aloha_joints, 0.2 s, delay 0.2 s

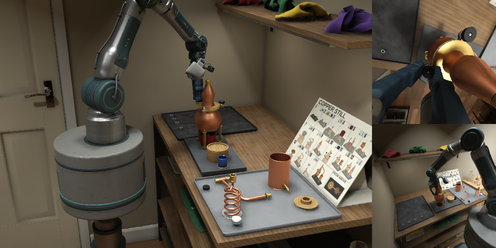R joints -31 26 108 -10 52 -140, 469 222 229, -1 -17 -99, -4 -98 17, 24. Torso joints 272. Base. Camera -52 -1566 825, 23 90 -36, 97 -25 -2
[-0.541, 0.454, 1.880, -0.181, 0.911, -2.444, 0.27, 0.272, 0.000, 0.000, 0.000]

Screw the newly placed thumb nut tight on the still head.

[-0.499, 0.480, 1.835, -0.035, 0.994, -1.809, 0.17, 0.272, 0.000, 0.000, 0.000]
